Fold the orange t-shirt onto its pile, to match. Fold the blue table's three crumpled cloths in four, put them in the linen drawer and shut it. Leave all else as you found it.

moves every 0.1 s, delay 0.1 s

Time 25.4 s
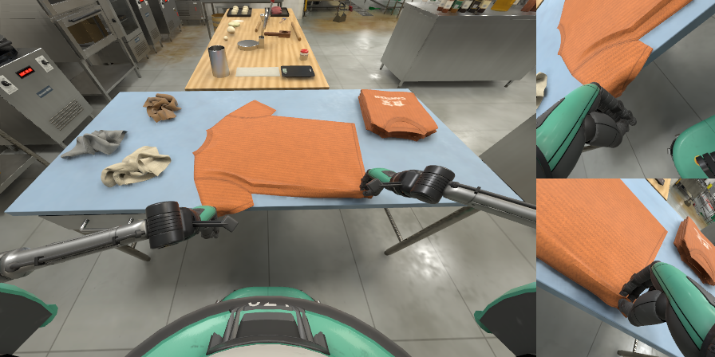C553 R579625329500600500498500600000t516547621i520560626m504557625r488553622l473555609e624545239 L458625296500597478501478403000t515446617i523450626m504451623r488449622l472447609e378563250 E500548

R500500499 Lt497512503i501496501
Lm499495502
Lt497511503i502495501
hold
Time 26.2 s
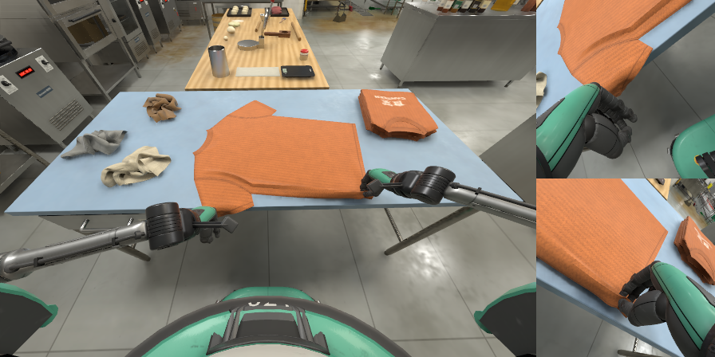C553 R579625328500600500498500600000t516547621i520560626m504557625r488553622l473555609e624544239 L458625295500597478501478403007t511466619i526443628m503446626r488447622l472445610e378563250 E500548

L500496503t502515503i499484502m500480500r500480500l501481500
L499495506501500500500t502515502i500483500m500481500r500482500l500484500
L499494508502500500500t502517502i499481499m500486500r500481500l499482500
L498493510503500500500t501514501i498484498m500486499r500485500l501486500
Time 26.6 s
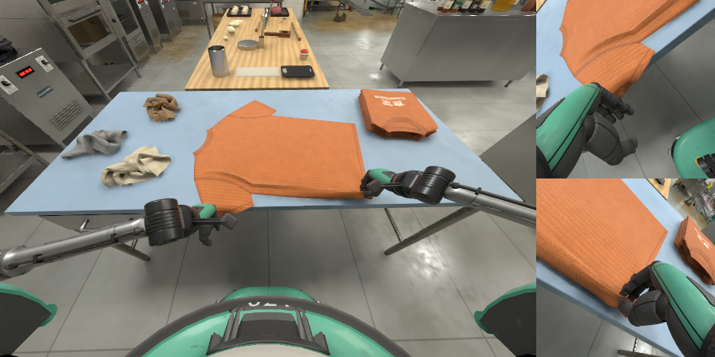C553 R579625328500600500498500600000t516547621i520560626m504557625r488553622l473555609e624544239 L458623298500598479501479402047t513485622i524425630m503422626r488422622l472422610e378563251 E500548

L498492511503500500500t501509501i498487498
L498491513504500500500i499492497
L498492515504500500500i499498497l500497499
L497494517504500500500t501500500i500497497r500499500
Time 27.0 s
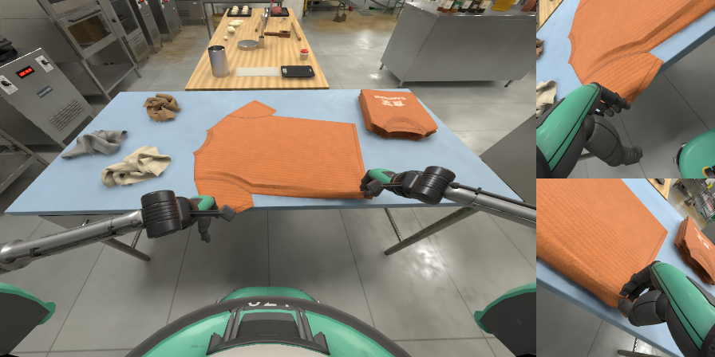C553 R579625328500600500498500600000t516547621i520560626m504557625r488553622l473555609e624544239 L457619304500599484501484401065t514494623i522416628m503413625r488413622l473413610e378562252 E500548

L497497518504500500500t501499501i499497498m501500500
L497498520504500500500
L497500522504500500500
L497501523504500500500
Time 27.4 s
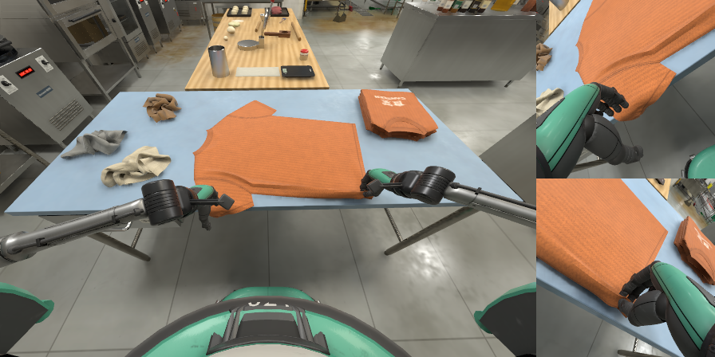C553 R579625328500600500498500600000t516547621i520560626m504557625r488553622l473555609e624544239 L456618312500599490501490401065t515493624i521413626m504413625r488413622l473410609e379563253 E500548

L496502524504500501500
L496503525504500500500
L497504523504500500500
L497504521504500500500
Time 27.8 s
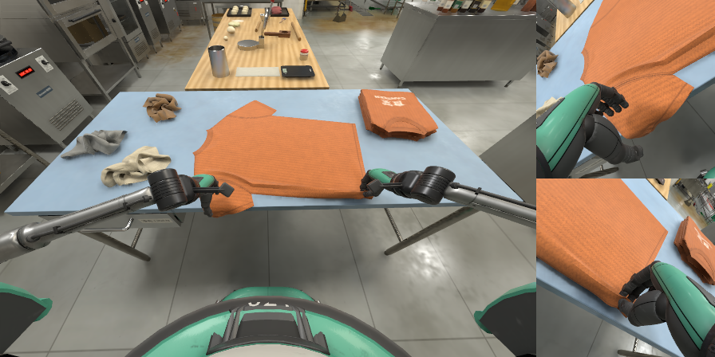C553 R579625328500600500498500600000t516547621i520560626m504557625r488553622l473555609e624544239 L454620322500600494501494400065t515493624i521413626m504413625r488413622l473410609e381564255 E500548

L497504518504500500500
L498505515504500500500
L499507511
L499510509e503502504
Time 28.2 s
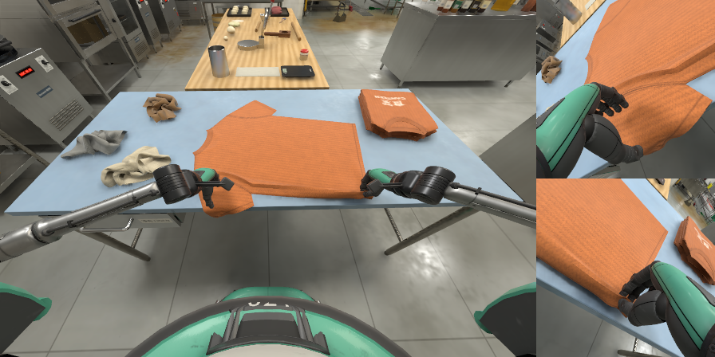C553 R579625328500600500498500600000t516547621i520560626m504557625r488553622l473555609e624544239 L453622330500600499501499400065t515493624i521413626m504413625r488413622l473410609e383566257 E500548

L499513508
L499514506
L499514504
L500511503
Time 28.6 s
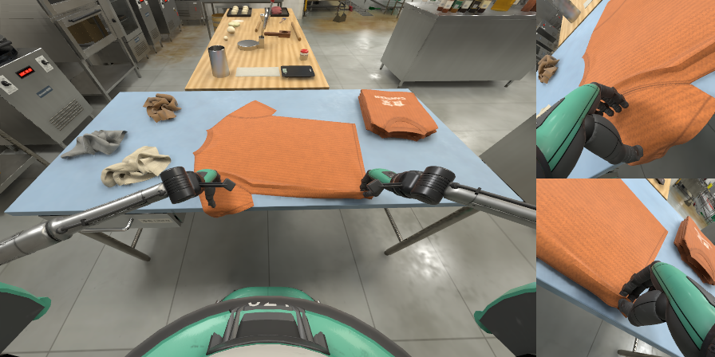C553 R579625328500600500498500600000t516547621i520560626m504557625r488553622l473555609e624544239 L453627332500600499501499400065t515493624i521413626m504413625r488413622l473410609e384567258 E500548

L500509502
L500506501
hold
hold
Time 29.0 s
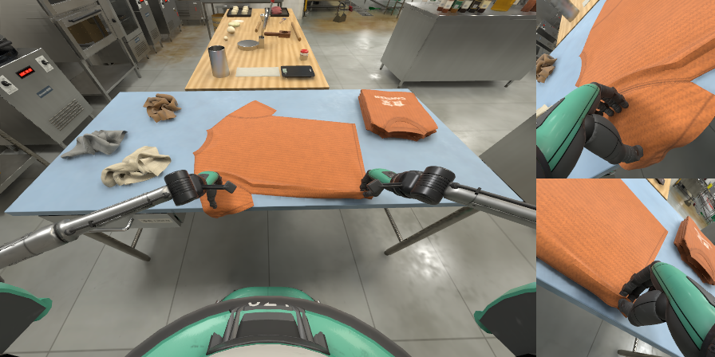C553 R579625329500600500498500600000t516547621i520560626m504557625r488553622l473555609e624544239 L453630333500600500501500400065t515493624i521413625m504413625r488413622l473410609e385569258 E500548

L500502500
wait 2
Li501500500m499499501
Lt500498500m500500501r500504500l500504500
Lt501492500i500504500m500502500r500506500l500506500
Lt501485499i500507500m500504500
Lt501484499i500509500m500505500r500504500l500503500
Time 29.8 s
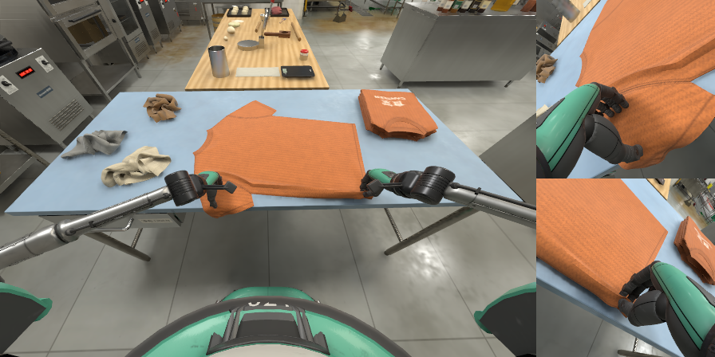C553 R579625329500600500498500600000t516547621i520560626m504557625r488553622l473555609e624545239 L453630333500600500501500400060t515489624i521415625m504414625r488417622l473416609e385569258 E500548

Lt501486499i500509500m500507500r500505500l500504500
Lt500494499i500507499m500507500r500507500l500507500
Lr500505500
Lt499505500i500501500m500501500r500501500l500501500
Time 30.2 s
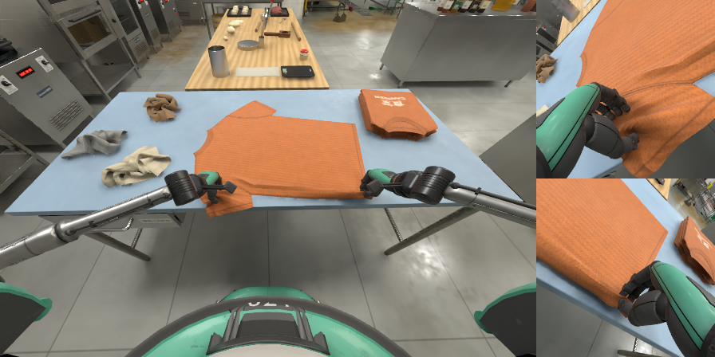C553 R579625329500600500498500600000t516547621i520560626m504557625r488553622l473555609e624544239 L453630333500600500501500400036t516474623i521424625m504422625r488424622l473422609e385569258 E500548

Lt499510501i500496500m500498500r500496500l500496500
Lt499511502i500495501m500497501r500495500l500495500
Lt500510501i500495501m500497501r500496500l500496500
Lt500507501i500496501m500497501
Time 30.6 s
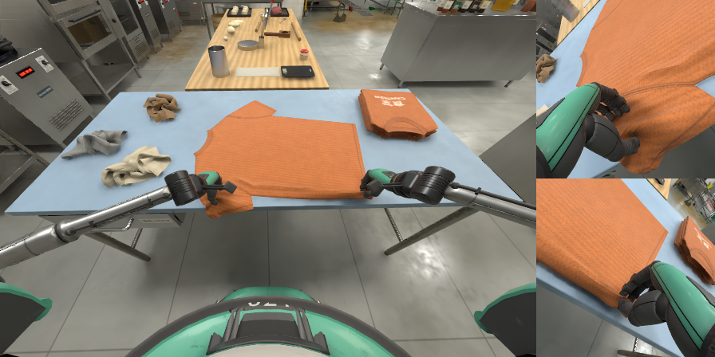C553 R579625329500600500498500600000t516547621i520560626m504557625r488553622l473555609e624544239 L453630333500600500501500400048t515484624i521422625m504422625r488421622l473419609e385569258 E500548

Lt500505500i500497500m500497501
hold
Lt500497499i500501499m500500501r500505500l500505500
Lt501490499i500505500m500502500r500506500l500506500
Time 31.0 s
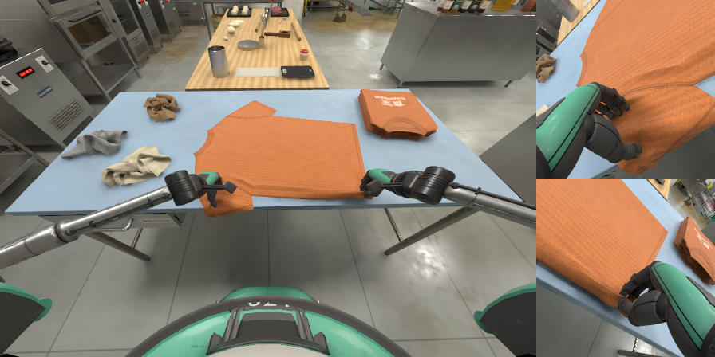C553 R579625329500600500498500600000t516547621i520560626m504557625r488553622l473555609e624544239 L453630333500600500501500400055t515489625i521419625m504420625r488420622l473417609e385569258 E500548

Lt501483498i500509499m500504499
L499502499t501483498i500509499m500505499r500503500l500503500
Lt501487498i500509499m500506499r500504500l500504500
Lt500495499i500505500m500505500r500505500l500505500
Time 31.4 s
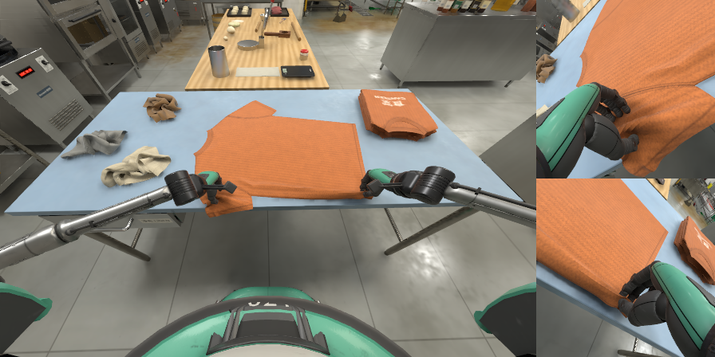C553 R579625329500600500498500600000t516547621i520560626m504557625r488553622l473555609e624544239 L453631333500600500501500400034t516474623i521427624m504424624r488425622l473424609e385569258 E500548

Lt500500501r500505500l500505500
Lt499504501i500501500m500501501r500502500l500502500
Lt499507502i500498501m500499501r500498500l500498500
Lt499509502i500496501m500498501r500495500l500495500
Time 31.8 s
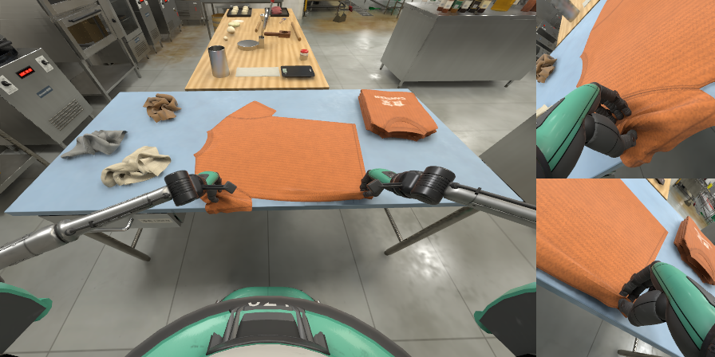C553 R579625329500600500498500600000t516547621i520560626m504557625r488553622l473555609e624544239 L453631333500600500501500400027t515471623i521431624m504429624r488431622l472429609e385569258 E500548

Lt500508501i500496501m500497501
Lt500507501i500495501
Lt500506500l500499500
Li500496500m500498501
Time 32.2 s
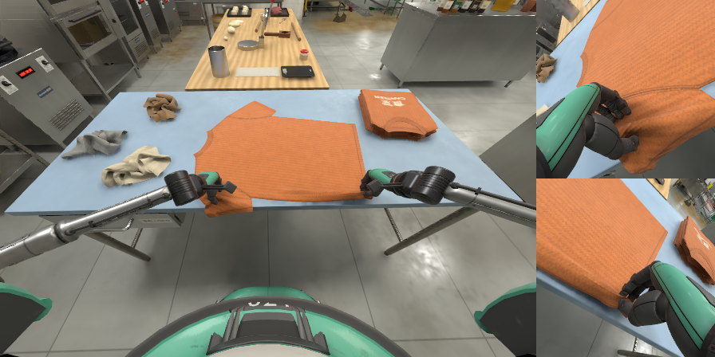C553 R579625329500600500498500600000t516547621i520560626m504557625r488553622l473555609e624544239 L453630333500600500501500400038t515480625i521428625m504427625r488426622l472424609e385569258 E500548

Lt500499500i500499500m500501500r500502500l500502500
Lt501493500i500503500r500507500l500507500
Lt501487498i500507499m500502499l500506500
Lt501483496i500509498m500503499
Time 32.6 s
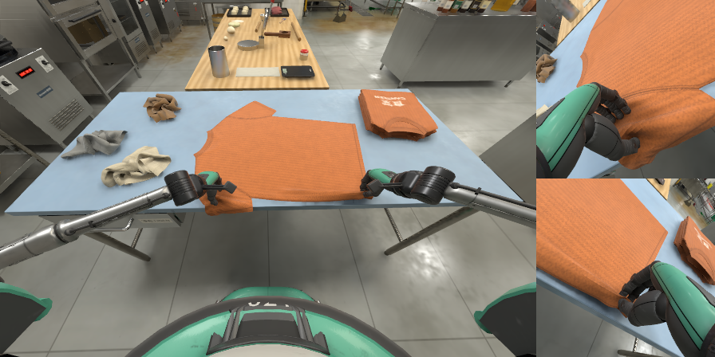C553 R579625329500600500498500600000t516547621i520560626m504557625r488553622l473555609e624544239 L453630333500600500501500400036t515478625i521428625m504427625r488430622l472429609e385569258 E500548

Lt501485496i500508498m500504499r500502500l500502500
Lt501492498l500502500
Lt500495499i500505499m500503500r500502500l500503500
Lt500496500i500504500m500503501r500502500
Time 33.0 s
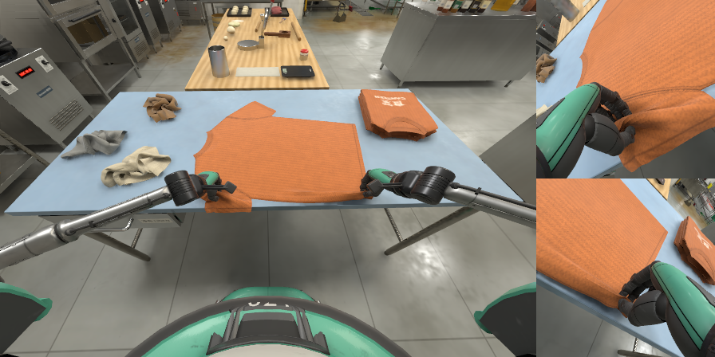C553 R579625328500600500498500600000t516547621i520560626m504557625r488553622l473555609e624544239 L453631333500600500501500400014t516462621i521436623m504431624r488434622l472432609e385569258 E500548

Li500504500m500503500r500503500l500502500
Lt500496499i500504500m500503500r500503500l500503500
Lt500496499i500505500m500504500r500504500l500504500
Lt500496499i500504499
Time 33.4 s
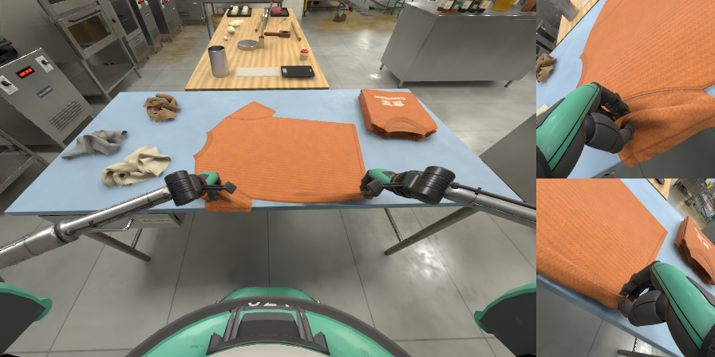C553 R579625328500600500498500600000t516547621i520560626m504557625r488553622l473555609e624544239 L453631333500600500501500400006t516459621i521440624m504435624r488437622l472435609e385569258 E500548

Lt500496499i500504499m500503500r500503500l500503500
Lt500495499i499505499m500503500r500503500
Ll501502500
Lt500494498m500503499
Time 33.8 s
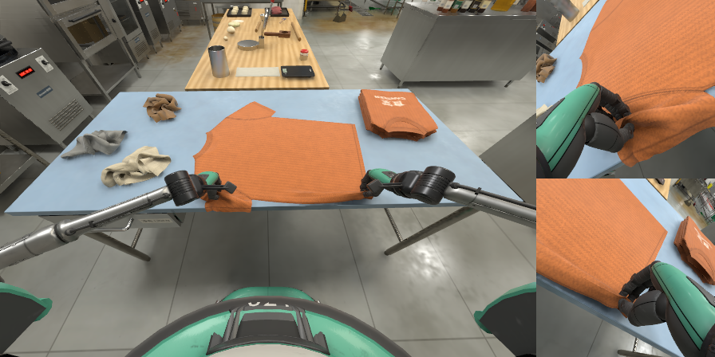C553 R579625329500600500498500600000t516547621i520560626m504557625r488553622l473555609e624544239 L453631333500600500501500400004t516458621i521441624m504438624r488440622l472438609e385569258 E500548

Lt500493498i500506498m500503499r500502500l500502500
Lm500503499l500502500
hold
Lt500493497i500507498l500501500
Lm500503500r500501499l500501500
hold
Lr500501500
Lt500492497r500501500l500501500
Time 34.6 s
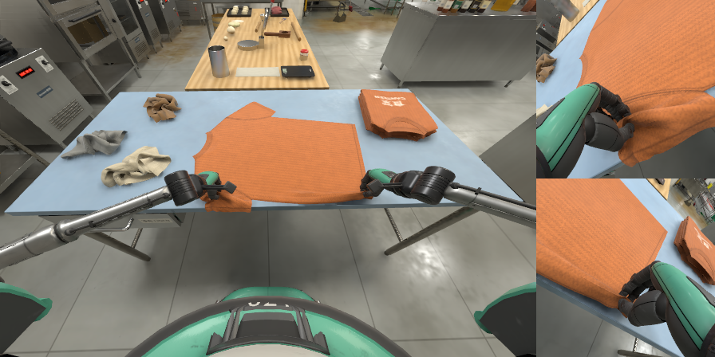C553 R579625329500600500498500600000t516547621i520560626m504557625r488553622l473555609e624544239 L453631333500600500501500400002t516458622i521442625m504441624r488444622l472443609e385569258 E500548

hold
Li500507498
L500500499
L500499498r500501500
L500496496t500491497i499508498m500503499
L500492495
L500490494r500501500l500501500
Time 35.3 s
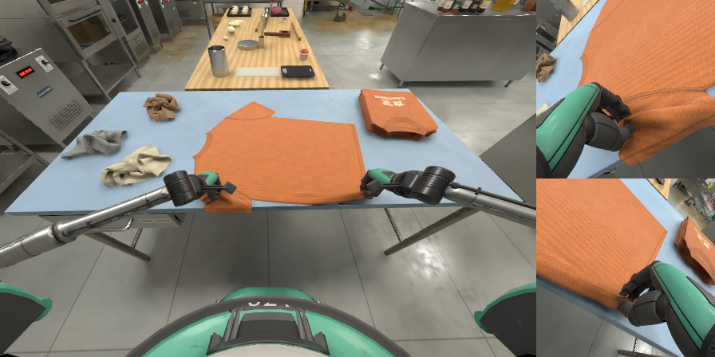C553 R579625328500600500498500600000t516547621i520560626m504557625r488553622l473555609e624544239 L453629332500600500501500400002t516458622i521442625m504441624r488445622l472443609e384568257 E500548

L500491492t500490496i500509497m500503499
L500493489r500502500l500501500
L500495488
L499497487
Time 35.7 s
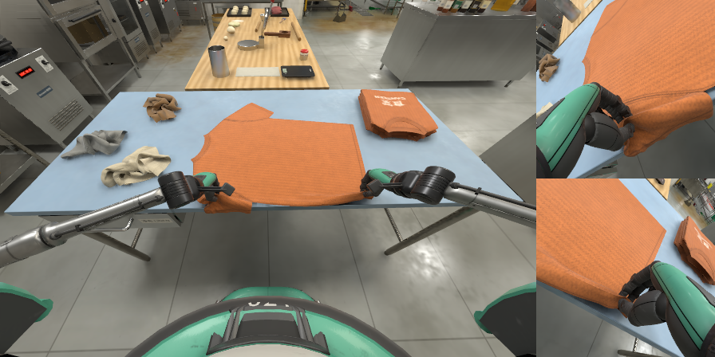C553 R579625328500600500498500600000t516547621i520560626m504557624r488553622l473555609e624544239 L453626328500600500501500400002t516458622i522442625m504442624r488446622l472444609e382567255 E500548

L499498485
L499497484
L499497483
L498498483
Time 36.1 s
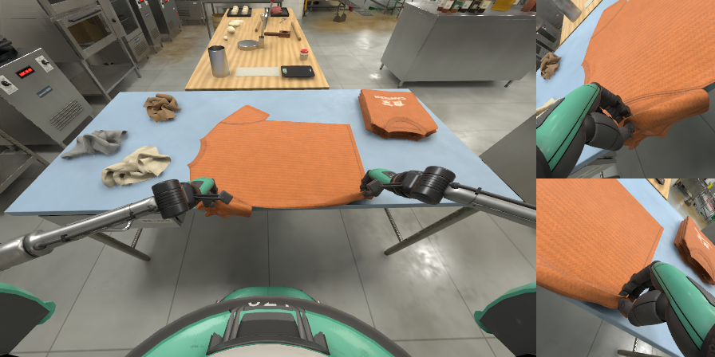C553 R579625328500600500498500600000t516547621i520560626m504557624r488553622l473555609e624544239 L453625321500600500501500400002t516458622i522442625m504442624r488446622l472444609e380564252 E500548

L499499483
L498499484
L499499484
L498499486
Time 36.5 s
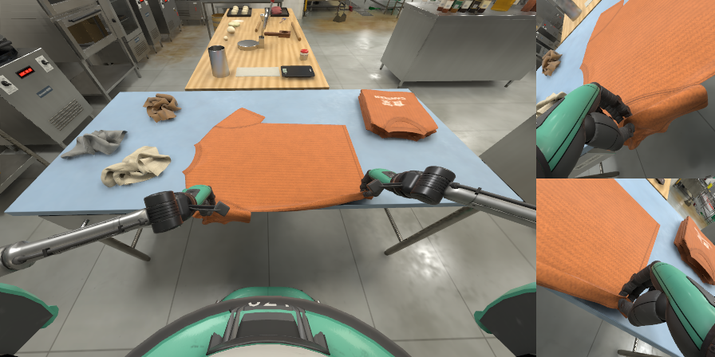C553 R579625328500600500498500600000t516547621i520560626m504557624r488553622l473555609e624544239 L452625315500600500501500400002t516458622i522442625m504442624r488447622l472444609e378562250 E500548

L499500488
L499500491
L499500494
hold
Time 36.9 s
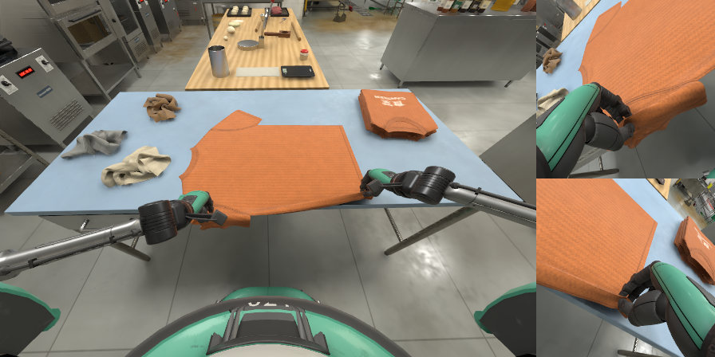C553 R579625328500600500498500600000t516547621i520560626m504557624r488553622l473555609e624544239 L451625310500600500501500400002t516458622i522442625m504442624r488447622l472444609e376560247 E500548

hold
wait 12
Rt503521489i500481493m501492497 L500499500t500488496i499509497m500503499
R500499500t502518491i500482494m501493498 L500497501t501487495i499510496m500504499
R500498500499500500500t502516492i500484494m500494497l500499500 L500495503499500500500l500501500
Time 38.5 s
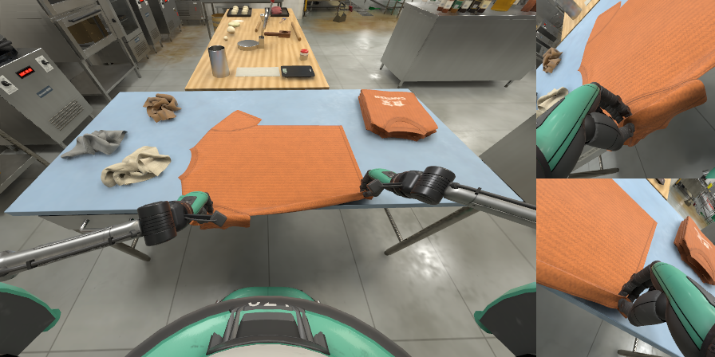C553 R579625328500600500498500600000t516547621i521560626m504557625r488553622l473555609e624544239 L451624310500600500501500400001t516458622i521442625m504442624r488447622l472444609e376560247 E500548

R500497501t501516493m500494497r500499500 L500493505t501487495i499511496
R500496502499500500500t501515493i499485494 L500491507498500500500m501504498
R500496502498500500500t501514494i499486495 L500489508r500501500
R500496503498500500500m500495498 L500488510498500500500t501486495i499512496
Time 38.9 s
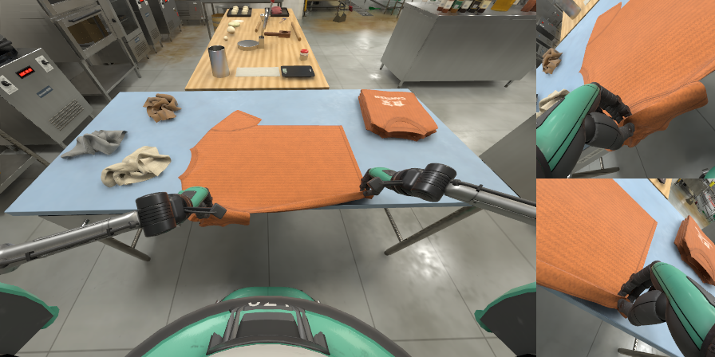C553 R579624329500600498498502600000t517546622i522560626m504556625r488552622l473554609e624544239 L451621313500600498501498400001t517458622i521442625m504443625r488447622l472445609e376560248 E500548

R500495503498500500500t500513494 L500487512498500500500e502497510
R500495504497500500500 L500486514497500500500l500501500
R500495505497500500500 L500486516497500500500m500505498r500501500
R500495506497500500500 L500487517497500500500t501486494
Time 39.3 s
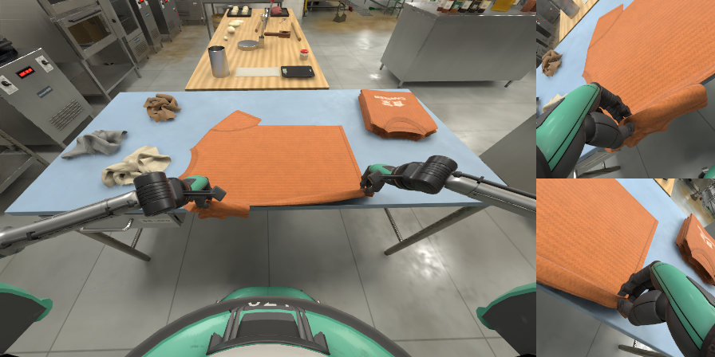C553 R579622330500600494498506600000t517546622i522560626m503556624r488552622l473554609e624545240 L452616318500600494501494400001t517457623i521441626m504442625r488448622l472445609e377559252 E500548

R500496506496500500500 L500488519497500500500
R500496507496500500500 L500488522496500500500
R500496509496500500500 L500488524496500500500
R500496511495500500500i498487495e496507512 L500488526495500500500
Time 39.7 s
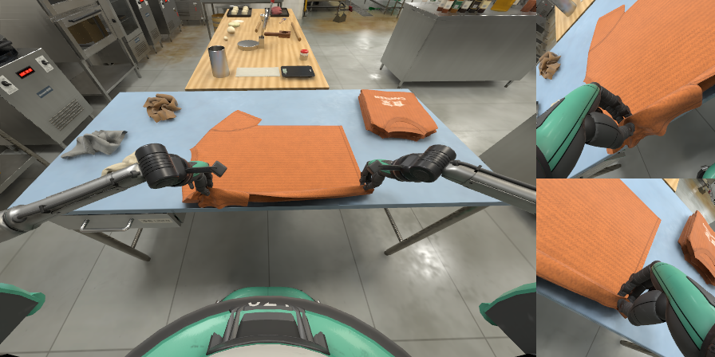C553 R579620334500599488498512599000t517546622i522560626m503556624r488552622l473554609e622549244 L452610327500599488501488401000t517457623i521441626m504443625r488448622l472446609e381561260 E500548

R500496512494500500500 L500489528495500500500
R500497512495500499500 L500491529495500500500
R500498512495500499500t501512495 L500495530495500500500
R500499513494500500500 L500500529495500500500
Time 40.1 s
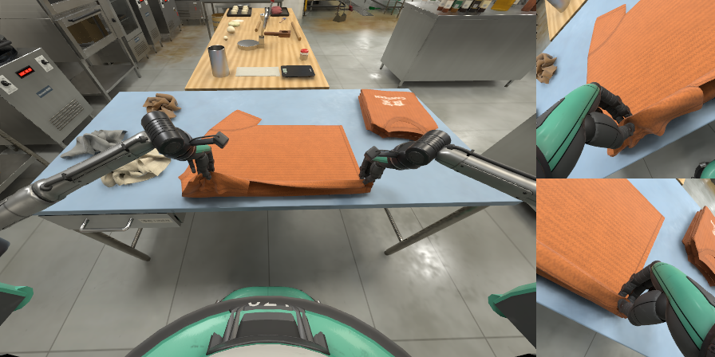C553 R579619337500598481498519598000t517546622i521560626m503555624r488552622l473554609e621552248 L452606337500598480501480402000t517458623i521442626m504443625r488448622l472446609e386563266 E500548

R500501513494500500500 L500504529495499500500
R500502513494500500500 L500509530494499500500
R500503513494500500500 L500512530494500500500
R499504512494500500500 L500514527495500500500
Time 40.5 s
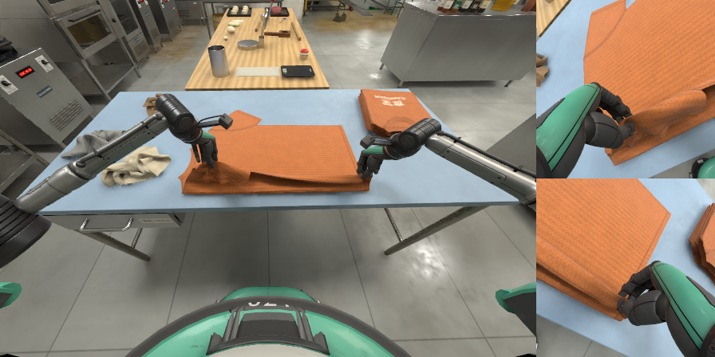C553 R579619343500596472498528596000t517546622i521560626m503555624r488552622l473554609e617557255 L452609350501596471501471404000t516458623i521442626m504443625r488448622l472446609e394565275 E500548

R499504510495500499500 L500514524495500501500e518499517
R500503509496500499500 L500513520496500501500
R501504508496500500500 L500512517497500500500
R500504507497500500500 L500512515498500500500
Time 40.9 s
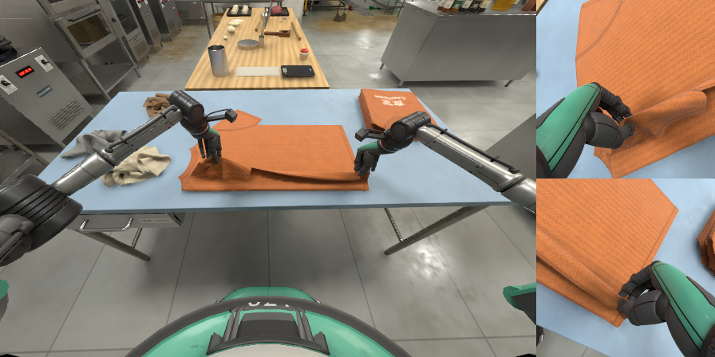C553 R579621347500593464499536593000t517546622i521560626m503555624r488552622l473554609e611560263 L452615360500593463501463407000t516458623i521442626m504443625r488448622l472446609e404565284 E500548

R499505505497500500500 L500512514498500500500i499513495
R500505505497500500500 L500512512498500500500
R500505504 L500512510498500500500
R500504503498500499500 L500511508498500500500
